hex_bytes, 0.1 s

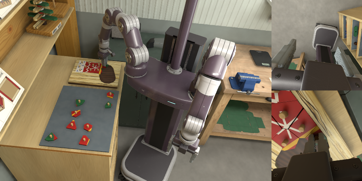R -151 1090 1312, -1 100 0, 49 0 87, 11. L 264 892 491, 0 100 0, -89 0 45, 94. Base. Camera 1127, 5 72 69, 100 -7 0

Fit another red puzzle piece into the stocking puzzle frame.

801803805800800800BD0800800800800800800000800800800
